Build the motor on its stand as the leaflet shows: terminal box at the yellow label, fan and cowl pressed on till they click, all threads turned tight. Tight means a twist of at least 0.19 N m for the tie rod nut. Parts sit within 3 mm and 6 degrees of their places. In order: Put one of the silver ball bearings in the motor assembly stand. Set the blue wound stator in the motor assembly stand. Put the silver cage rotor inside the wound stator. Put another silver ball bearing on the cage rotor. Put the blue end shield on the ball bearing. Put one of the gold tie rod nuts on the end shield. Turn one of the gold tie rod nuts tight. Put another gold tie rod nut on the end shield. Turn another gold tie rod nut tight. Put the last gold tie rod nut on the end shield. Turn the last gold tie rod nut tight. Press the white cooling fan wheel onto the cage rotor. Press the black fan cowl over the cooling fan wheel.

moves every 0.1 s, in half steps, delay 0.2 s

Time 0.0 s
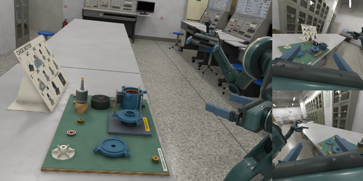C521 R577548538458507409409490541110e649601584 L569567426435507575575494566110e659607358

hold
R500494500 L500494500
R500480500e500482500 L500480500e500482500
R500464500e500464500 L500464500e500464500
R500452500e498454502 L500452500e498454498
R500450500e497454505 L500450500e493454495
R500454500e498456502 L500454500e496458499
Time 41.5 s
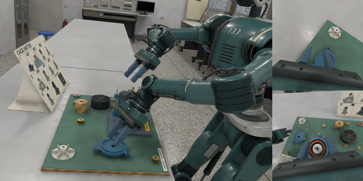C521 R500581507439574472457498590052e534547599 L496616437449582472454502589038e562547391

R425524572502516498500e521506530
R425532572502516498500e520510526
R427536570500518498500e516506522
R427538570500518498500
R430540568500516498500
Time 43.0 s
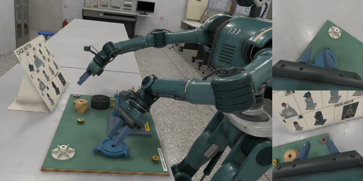C521 R444613559439579499498499600052e538557602 L496616437449582472454502589038e562547391

R494532503
R498516500
hold
hold
hold
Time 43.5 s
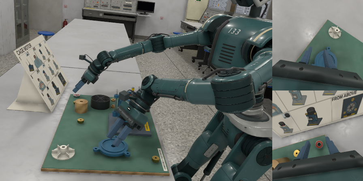C521 R439624563439579501500499600052e537561597 L496616437449582472454502589038e562547391

R500500500
R500504500
R500518500
R500534500e497508490
R500534500
R498526502
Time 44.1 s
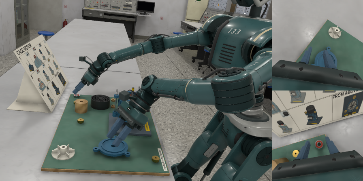C521 R439627563439579501500499600052e537562597 L496616437449582472454502589038e562547391

R500516500
hold
hold
hold
R500500502500500500466
hold
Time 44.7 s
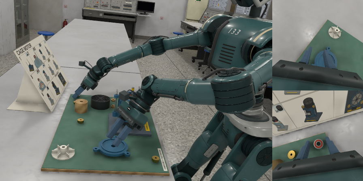C521 R439631563439579501500499600052e537564595 L496616437449582472454502589038e562548391

hold
hold
hold
hold
hold
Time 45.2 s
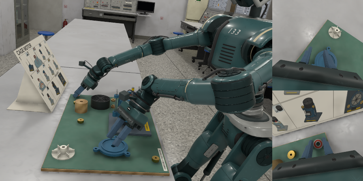C521 R439631563439579501500499600031e537564595 L496616437449582472454502589038e562548391

hold
R502476498
R507448495
R518424482
R535416467500498500500
R549416452500494500500
R557424445500492500500
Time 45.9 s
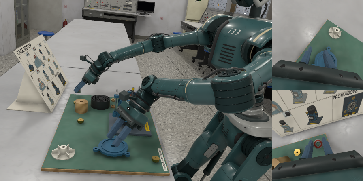C521 R441622561439579501500499600031e537560599 L496616437449582472454502589038e562548391

R564432438500492500500
R568440434500490500500
R570446432500490500500e499474508
R573450430500490498500e494478499
R575452428500490498500e491486491
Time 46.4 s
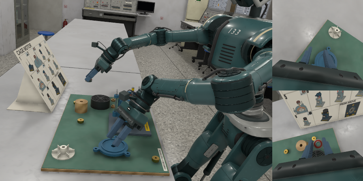C521 R459600545438578496492499600031e539552606 L496616437449582472454502589038e562547391

R575454426500490498500e487490485
R575458426500490500500e482488476
R577460425500490500500e479490470
R577464425500490500500e475488464
R577468425500490498500
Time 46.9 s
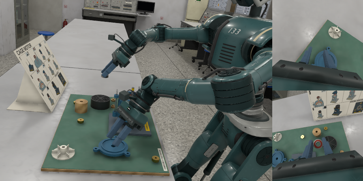C521 R477589528438578492484498599031e537549604 L496616437449582472454502589038e562547392

R579474425500490498500
R577482427498492500500
R568502436498494500500
R553520449
R531528469500498500500
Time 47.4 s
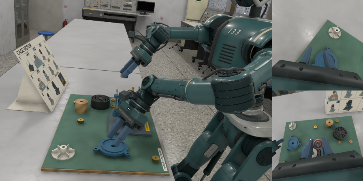C521 R500581506439578485475499597031e529548588 L496616437449582472454502589038e562547391

R515528487
R504518498
hold
hold
hold
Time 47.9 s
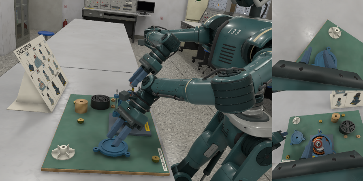C521 R507586501439578485474499597031e528551583 L496616437449582472454502589038e562548391

R500504500
R500508500
R500508500
R500506500
R500506500
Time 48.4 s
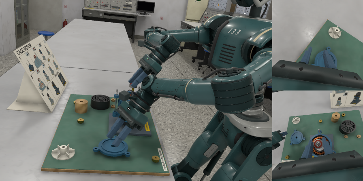C521 R506588501439578485474499597031e528552584 L496616437449582472454502589038e562548391

R500506500
hold
hold
hold
R500514500
R500528500
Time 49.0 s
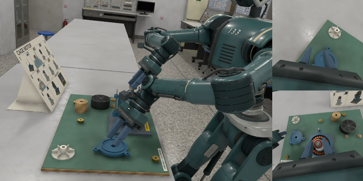C521 R506589501440578485474499597031e529552584 L496616437449582472454502589038e562548391

R500536500
R502536500e504510502
R500530500
R500524500
R500518500
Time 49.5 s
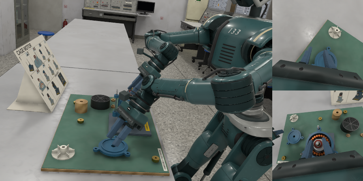C521 R506596501439578485474499597031e530555584 L496616437449582472454502589038e562547391

R500512500
R500506500
hold
hold
R500502500500500498511
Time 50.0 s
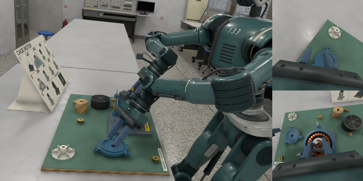C521 R506600501439578485474499597031e530557584 L496616437449582472454502589038e562547392

hold
hold
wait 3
R500478500 L500504522500502500540
R500454500 L498508546500508500540
R496422502500498504500 L498514562500512500540
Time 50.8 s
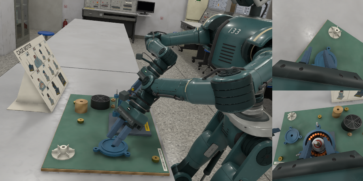C521 R506600501440579485474499597039e530557584 L496616438449582472454502589038e561548392

R495424510 L498520562500514500540
R480438524500496500500 L500524546500510500540
R468458541500490500500 L500522526500504500540
R457482558500484500500 L501512512500502500532
R447504572500480500500
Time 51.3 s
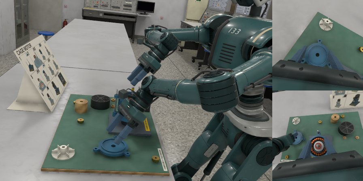C521 R504584503440578484472498596042e529549587 L495620451447582477463502593078e556551399

R443520577500480500500
R443528575500480500500
R445534573500480500500
R447540572500480500500
R449546570500480500500e540498544
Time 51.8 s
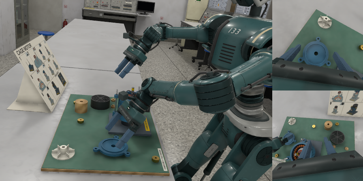C521 R490586522444579474456498590042e540548609 L495622453447582477463502593110e555552400

R454552566500480500500 Le498494500
R461550553500486502500
R472548538500492502500
R486540521
R495530510
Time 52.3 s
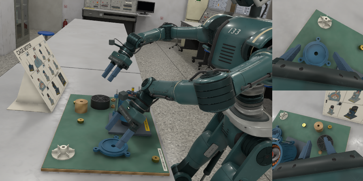C521 R477600540450579464440499580042e550549619 L495622453447582477463502593110e555552400

R500516502
hold
R498500500
hold
R500500500 L498502500
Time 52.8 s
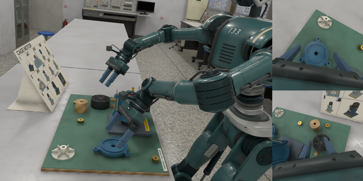C521 R475605542450579464440498580042e551551619 L495622453447582477463502593110e555552400

L498514500
L500526500
L500530500
L500530500
L500524500
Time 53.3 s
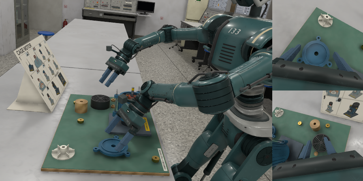C521 R475605542450579464440498580042e551551619 L495625452447582477463502593110e555553401

L500518498
hold
L500502500
hold
hold
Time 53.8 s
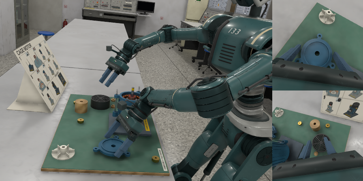C521 R475605542450579464440498580042e551551619 L495630452447582477463502593110e555556402

L500500500500500502480
hold
hold
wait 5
L500476502
L502450504
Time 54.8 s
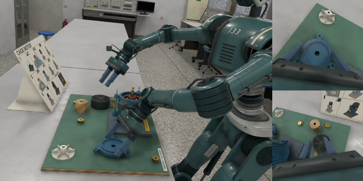C521 R475605542450579464440498580042e551551619 L495630452446581477463502593103e555557402

L503422514500504500500e495456489
L507406529500508500500
L510400545500510500500
L513406555500512500500
L516412566500514500500
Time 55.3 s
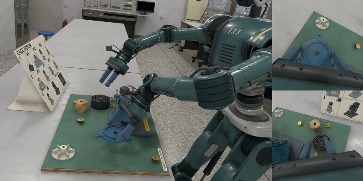C521 R475605542450579464440498580042e551551619 L496613457446581480467502594103e553547401

L518416572500516500500e473458534
L519424578500518500500e470458543
L520428584500518502500e470464547
L522434586500516502500e471470554
L524440589500516500500e470472562
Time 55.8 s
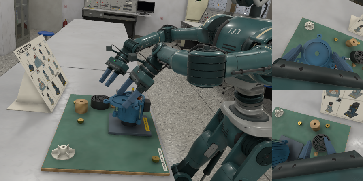C521 R475605542450579464440498580042e551551619 L500592473444582487480502598103e548538407

L524460587500516500500e474476560
L521484578502514500500
L515516558500510500500
L509534537500506502500
L507542517
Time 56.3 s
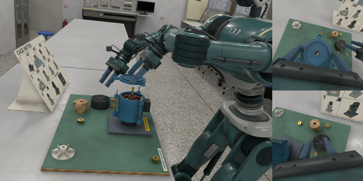C521 R475605542450579464440498580042e551551619 L506580496442581495494502600103e540532423

L501532506
L500516502
hold
hold
hold
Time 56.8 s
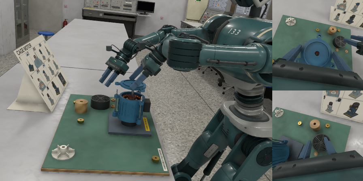C521 R475605542450579464440498580042e551551619 L507588502441581497497502600103e539537428

L500510500500500498500
L502520498
L502520498
L500514500
L500510500
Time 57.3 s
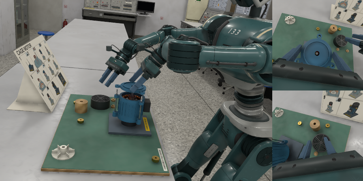C521 R475605542450579464440498580042e551551619 L508591502442581497497502600103e539538428

L500508500
L500506500
L500504500
hold
hold
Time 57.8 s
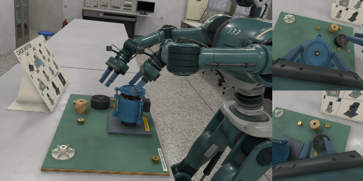C521 R475605542450579464440498580042e551551619 L507594502442581497497502600103e539540428

hold
L500512500
L500526500
L502526500
L502516500
L500508500
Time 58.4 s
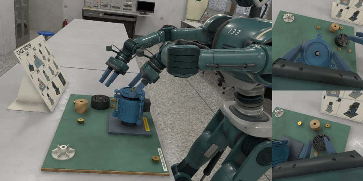C521 R475605542450579464440498580042e551551619 L507597502442581497497502600103e539542428

L500502500
hold
hold
L500502500500502500510
hold
hold
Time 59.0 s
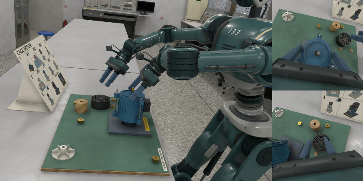C521 R475605542450579464440498580042e551551619 L507599502442581497497502600103e539543428

hold
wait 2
R490504477500498500504 L500476500
R480508452500496500500 L502452498500498500500
R471514425500492500500 L505434486500496500500
R464520406500488500500 L509430473500494498500e504458476
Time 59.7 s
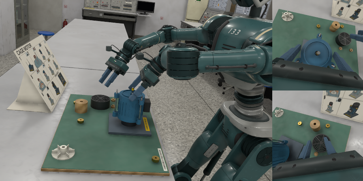C521 R474605540450579463439498580042e550552618 L507597502442581497498502600110e539542428

R463522396500486500500 L517446449500488498500e512466461
R463524396500484500500 L526474430500480498500e517484449
R463528398500484500500 L534504413500472498500e521502444
R463532402500486500500 L535522405500470498500e526512438
R468538415500490500500 L537536403500468498500
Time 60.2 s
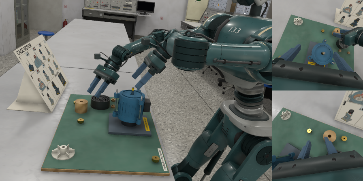C521 R466611515455579458431499572046e536556598 L512583491443582492488502599110e541534420

R474544433500492500500 L539546405500468496500
R484538460 L536550409500470498500
R493530483 L534556411500472498500
R496516496500500502500 L534560415500470498500e545528446
L533566421500472498500e545524452
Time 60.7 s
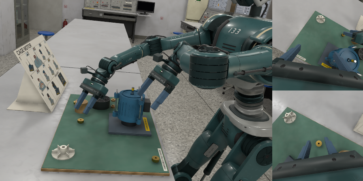C521 R458621495460579454424500565046e530562576 L522593466449583477461501592110e551540403

R500502500 L531572428500474498500
L528578436500476498500
L520576452500484498500
L511568471500492498500
L505552486500496500500
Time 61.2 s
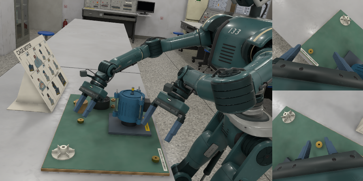C521 R458623494460579454424499565046e530563574 L530611445458584466439501579110e563549391

L503536494500498500500
L502516498
L500504500
hold
hold
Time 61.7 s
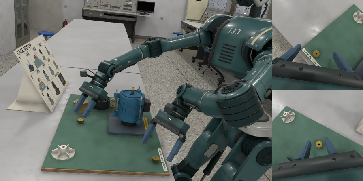C521 R458623494460579454424499565046e530563574 L532624441460584464435502576110e567554389

R500518500 L500500500
R500536500
R500540500
R500530500
R502516500
R500504500
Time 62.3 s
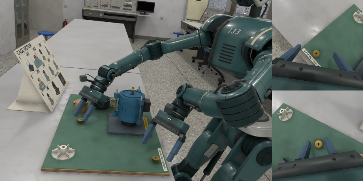C521 R458630494460579454424500565046e531567572 L532624441460584464435502576110e567554389

hold
hold
R500500500500500500465
hold
hold
hold
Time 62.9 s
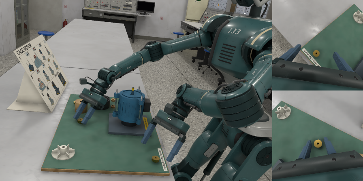C521 R458631494460579454424500565038e531567572 L532624441460584464435502576110e567554389

hold
hold
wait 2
R500478500
R500454500
R502428500500504500500
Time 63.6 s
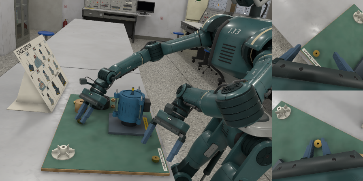C521 R458631495460579454424500565024e531567572 L532624441460584464435502576110e567554389

R510412503498508500500
R516402503500514500500
R524404504500516500500e493446533
R534406503500518500500e493450528
R544412506500520498500
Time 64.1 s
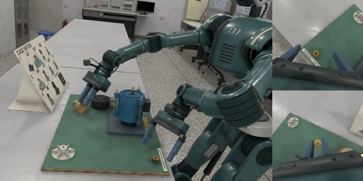C521 R461609495456579457430499571024e529558579 L532624441460584464435502576110e567554389

R556418507500520498500
R564426506500522500500
R572436507500524500500
R578446507500524498500
R570470508500520498500
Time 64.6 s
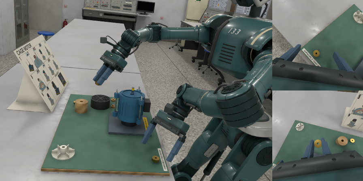C521 R477584497447578467447499585024e529546587 L532624441460584464435502576110e567554389

R558496507500516500500
R542526504502512498500e500508500
R526544502e500514496
R512542499500502500500e502518498 Le496494502
R506532499
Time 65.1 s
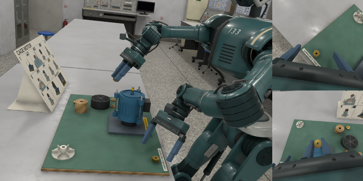C521 R490584499443579475458499591024e529545588 L532624441460584464435502576110e567554389

R502518500
hold
hold
hold
R500504500
R500508500
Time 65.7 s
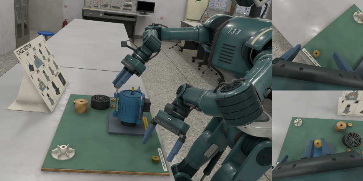C521 R491590499443578475459499591024e529548588 L532624441460584464435502576110e566554390

R500508500
R500506500
R500506500
R500506500
R500504500500502500500
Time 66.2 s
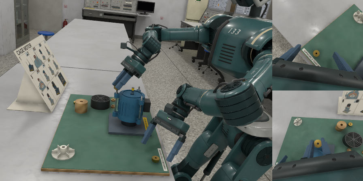C521 R491591499443578475459499591024e529549588 L532624441460584464435502576110e566554390

hold
hold
hold
R500504500
R500510500
R500512500
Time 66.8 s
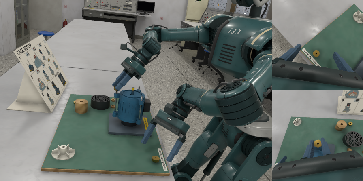C521 R491592499443578476460499592024e529550588 L532624441460584464435502576110e566554390

R500508500
R500504500
hold
hold
R500502500500500500512
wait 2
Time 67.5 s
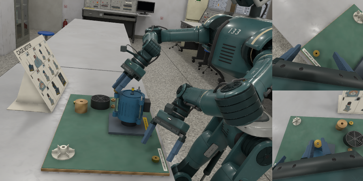C521 R491594499443578476460499592024e530551588 L532624441460584464435502576110e566554390

hold
hold
hold
R500500498502486496500
R500500498505470494500
R502500500507448489500
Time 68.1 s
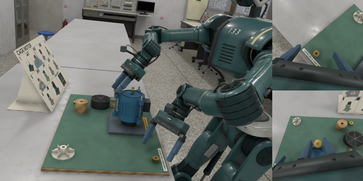C521 R491594499443578476460499592036e530551588 L532624441460584464435502576110e566554390

R504500498511428485500e506466527
R504498498515418485500
R504500498517414488500
R506500499519410490500
R506500501521408494500
